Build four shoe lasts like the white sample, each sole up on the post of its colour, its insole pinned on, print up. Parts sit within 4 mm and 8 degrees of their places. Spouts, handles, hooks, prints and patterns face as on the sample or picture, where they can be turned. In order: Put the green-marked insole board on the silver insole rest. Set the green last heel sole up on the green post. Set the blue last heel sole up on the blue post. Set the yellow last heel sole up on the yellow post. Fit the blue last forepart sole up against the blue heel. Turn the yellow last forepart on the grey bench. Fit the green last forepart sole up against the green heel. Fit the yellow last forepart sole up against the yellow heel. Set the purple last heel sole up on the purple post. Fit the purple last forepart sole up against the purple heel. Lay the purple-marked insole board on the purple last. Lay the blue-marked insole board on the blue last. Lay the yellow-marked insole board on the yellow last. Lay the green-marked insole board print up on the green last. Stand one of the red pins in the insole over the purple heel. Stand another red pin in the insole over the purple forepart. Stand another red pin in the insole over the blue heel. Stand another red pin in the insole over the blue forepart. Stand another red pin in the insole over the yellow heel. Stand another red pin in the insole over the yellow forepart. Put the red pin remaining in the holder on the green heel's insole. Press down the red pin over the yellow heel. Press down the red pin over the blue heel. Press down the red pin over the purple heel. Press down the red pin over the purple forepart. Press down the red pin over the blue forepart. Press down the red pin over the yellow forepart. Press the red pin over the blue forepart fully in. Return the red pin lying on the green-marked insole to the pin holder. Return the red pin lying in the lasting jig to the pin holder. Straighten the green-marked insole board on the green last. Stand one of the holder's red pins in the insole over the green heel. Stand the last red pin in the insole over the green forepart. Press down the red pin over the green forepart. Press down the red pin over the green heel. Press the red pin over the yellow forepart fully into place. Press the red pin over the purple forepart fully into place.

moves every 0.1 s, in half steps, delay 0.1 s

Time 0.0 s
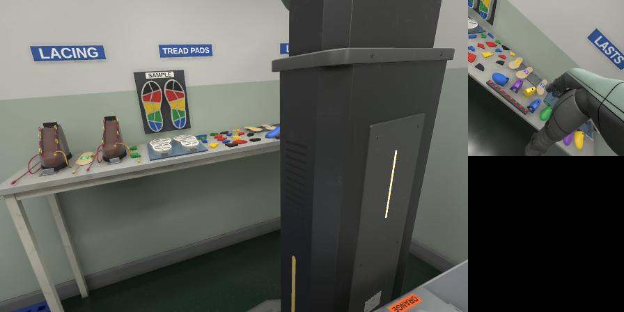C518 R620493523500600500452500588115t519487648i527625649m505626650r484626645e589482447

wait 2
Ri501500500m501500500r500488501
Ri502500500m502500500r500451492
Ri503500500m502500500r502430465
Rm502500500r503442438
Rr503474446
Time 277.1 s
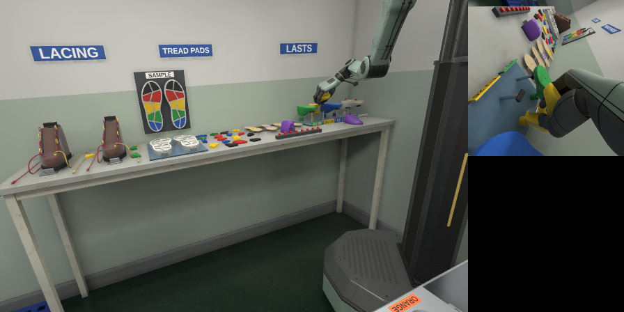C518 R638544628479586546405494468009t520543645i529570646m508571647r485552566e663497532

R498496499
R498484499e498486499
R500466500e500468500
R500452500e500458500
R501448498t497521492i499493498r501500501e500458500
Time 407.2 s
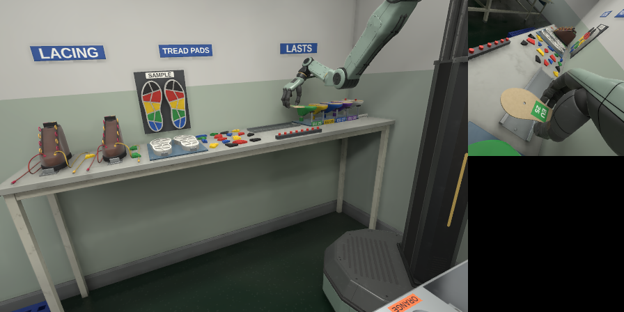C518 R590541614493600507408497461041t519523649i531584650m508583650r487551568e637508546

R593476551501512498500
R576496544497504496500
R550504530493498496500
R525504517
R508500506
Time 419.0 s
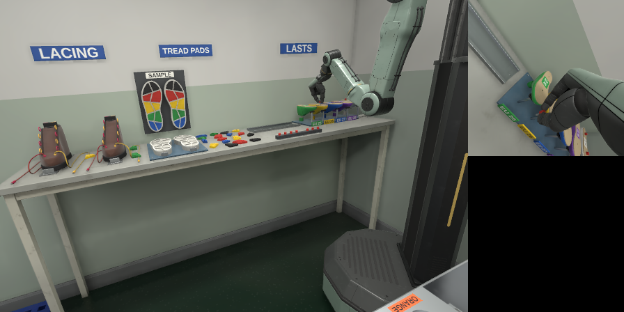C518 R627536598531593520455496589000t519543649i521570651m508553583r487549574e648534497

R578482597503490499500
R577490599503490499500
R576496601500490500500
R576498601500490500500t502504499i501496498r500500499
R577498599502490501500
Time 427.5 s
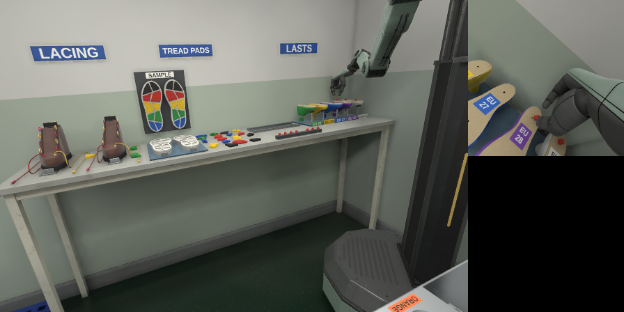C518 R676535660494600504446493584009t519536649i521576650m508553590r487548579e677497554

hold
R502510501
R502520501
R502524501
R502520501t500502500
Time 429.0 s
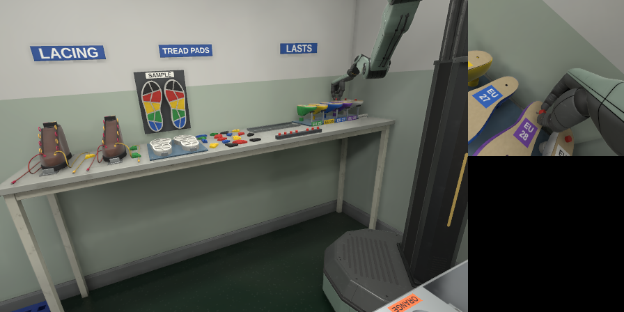C518 R677542660494600505446493584000t519542649i522570650m508553589r487548579e676499553

Rt500505499m500500496r500501497
hold
hold
R499498497504500497500
R497498496506500492500
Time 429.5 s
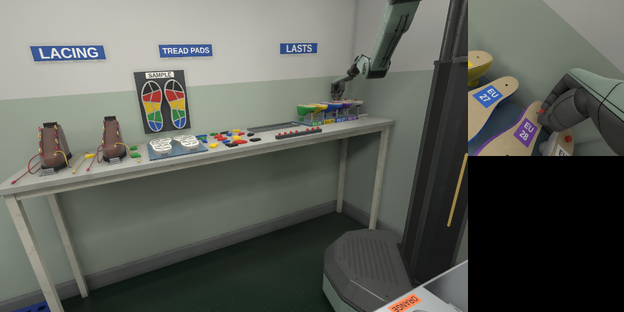C518 R677542660494600505446493584000t519543649i521570650m508553583r487549574e676499553

R496500495508500489500
R493500496509500487500
R493500496509500487500
R494500495509500487500
R496500495509500487500
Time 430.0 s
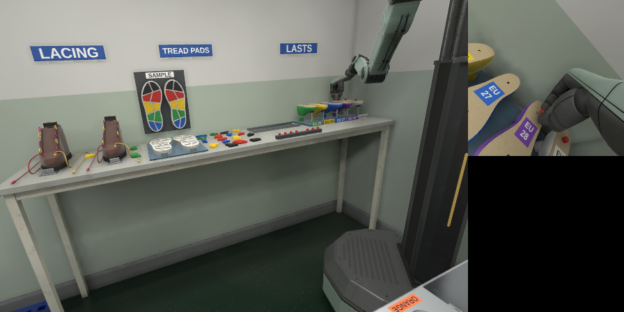C518 R676541660505599513445492583000t519543649i521570650m508553583r487549574e673505549

R496500495510500485500
R494500495510500485500
R494500495511500488500
R496502495511500488500
R496502495510500485500
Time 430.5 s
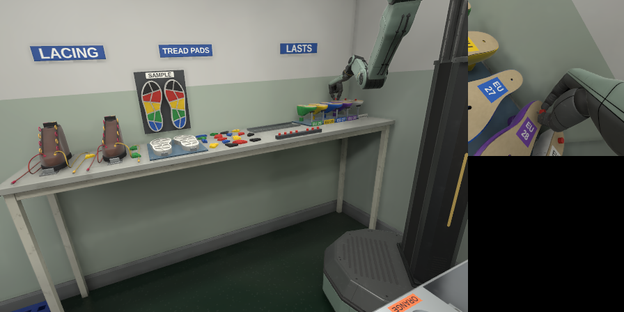C518 R675541659517596523444491582000t519543649i521570650m508553583r487549574e668511543

R494502495510500485500t502505499m500500499r500500499
R494502495509500487500
R496502495508500489500
R496502498507500490500
hold
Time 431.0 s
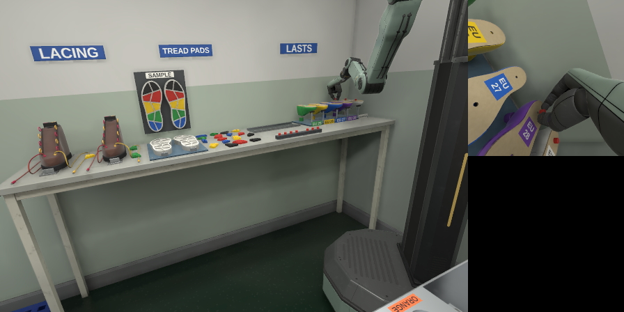C518 R674541658529590531443490581000t519543649i521570650m508553582r487549573e665516537

hold
R500500500
hold
Rt501506498i501494498
Rt501509497i501491497m500500498r500501498
Rt502510497i502490497m500500496r500501497
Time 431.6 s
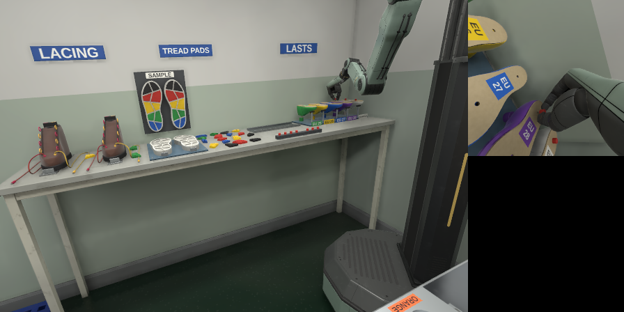C518 R674541658531589533443490581000t519543649i521570650m508553582r487549573e664517536

Rr500501497
Rm500500497r500501497
R500502500i501491497m500501497
hold
R501504498
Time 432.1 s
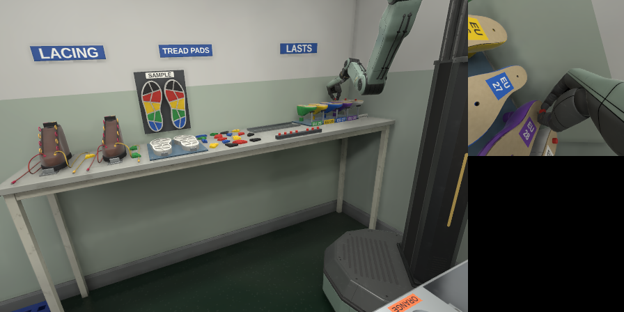C518 R674541658531589533443490581000t520544649i522570650m508554577r487551568e664517536

hold
R500504500
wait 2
R500502500t501507498i501493498r500500499
Rt500502499i500498499r500500499
R500500500t500499500i500501500r500500501
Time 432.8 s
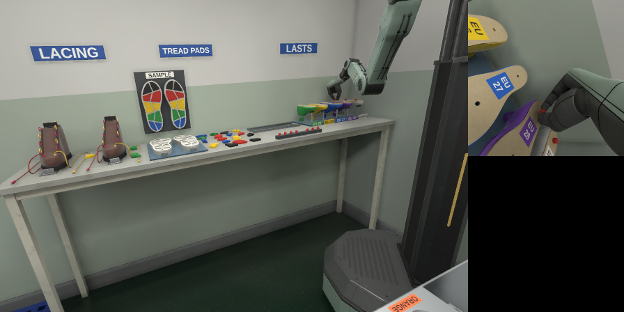C518 R674542658531589533443490581000t519543649i521570650m508554576r487551568e664517536

Rr500500501
Rt500499500i500501500
hold
Rt500497500i499503500
R500498500t500494500i499505500m500499503r500499503
Rt501495500m500498505r500499506
Ri500502500m500499509r500498508
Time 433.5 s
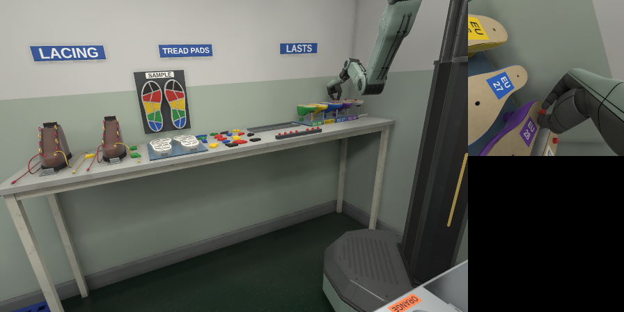C518 R674542658531589533443491581006t519539649i521574650m508554577r487551569e664517536

R500498500m500501506r500499506
R500486500m500500504r500499505
R499474497m500500503
R490470488
R479472475m499500503
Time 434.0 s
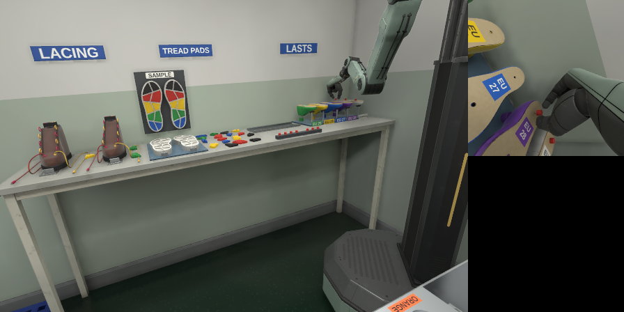C518 R674539658531589533443490581009t520536649i521576650m508553586r487549579e664516537

R461482453498502499500
R444494430497504501500m500500502
R429502416497504501500
R422504407497506501500m500500501
R421506405497506501500
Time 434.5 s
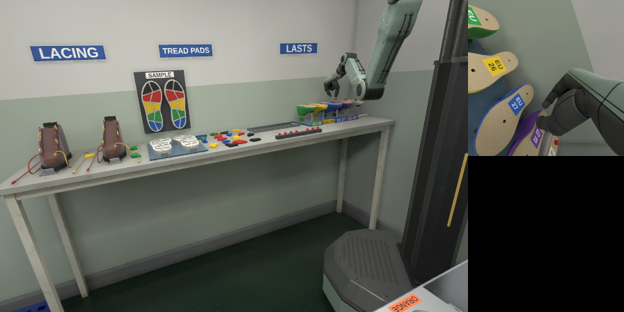C518 R664535646532589532444491582009t520536649i521576650m508552589r487549579e658523527

R421506405497504501500
R421506405497504501500
R419506404497506501500
R421508405495506502500
R421508405495504502500
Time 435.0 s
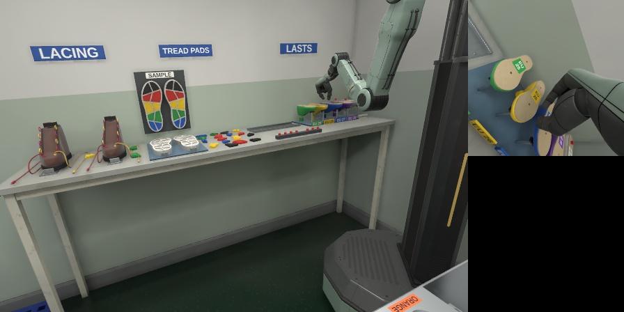C518 R640536617533590529449491585009t520536649i521576650m508552589r487549579e650532506

R421512405497504501500
R421518405497504501500
R421524405496504503500
R422526407496504503500
R425528411496504503500
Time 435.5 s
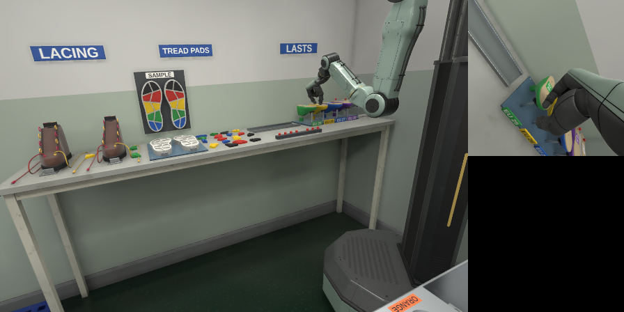C518 R621539594533591526452492587009t520536649i521576650m508552589r487549579e649535487

R426528412497504501500
R428528413496504500500
R428528413495504502500
R429528416496504503500
R429528416496504503500
